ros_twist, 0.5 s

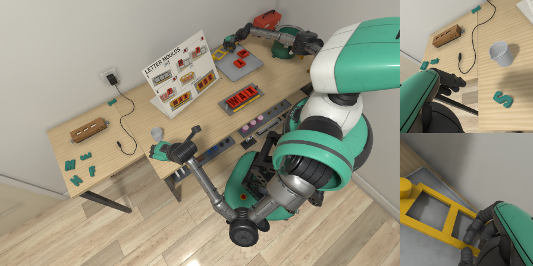R 613 -535 830, 0 -1 -100, 96 -29 0, 0, tips 15 35 106, 19 56 110, 6 45 63, -10 43 56, -22 42 51. L 470 332 971, 0 0 -100, -100 0 0, 96, tips 15 12 123, 21 -106 124, 4 -106 125, -13 -107 122, -28 -104 102. Base. Camera 199 521 1713, 25 -41 -88, -86 -51 -1

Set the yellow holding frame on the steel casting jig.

right_twist: {linear: {x: -0.004, y: 0.001, z: 0.030}, angular: {x: 0.00, y: 0.00, z: 0.00}}
right_gripper: {position: 0.000}
right_thumb: {thumb_x: 0.000, thumb_y: 0.000, thumb_z: 0.000}
right_index: {index_x: 0.000, index_y: 0.000, index_z: 0.000}
right_middle: {middle_x: 0.000, middle_y: 0.000, middle_z: 0.000}
right_ring: {ring_x: 0.000, ring_y: 0.000, ring_z: 0.000}
right_little: {little_x: 0.000, little_y: 0.000, little_z: 0.000}
left_twist: {linear: {x: 0.000, y: 0.000, z: 0.000}, angular: {x: 0.00, y: 0.00, z: 0.00}}
left_gripper: {position: 0.096}
left_thumb: {thumb_x: 0.000, thumb_y: 0.000, thumb_z: 0.000}
left_index: {index_x: 0.000, index_y: 0.000, index_z: 0.000}
left_middle: {middle_x: 0.000, middle_y: 0.000, middle_z: 0.000}
left_ring: {ring_x: 0.000, ring_y: 0.000, ring_z: 0.000}
left_little: {little_x: 0.000, little_y: 0.000, little_z: 0.000}
cmd_vel: {linear: {x: 0.000, y: 0.000}, angular: {z: 0.000}}
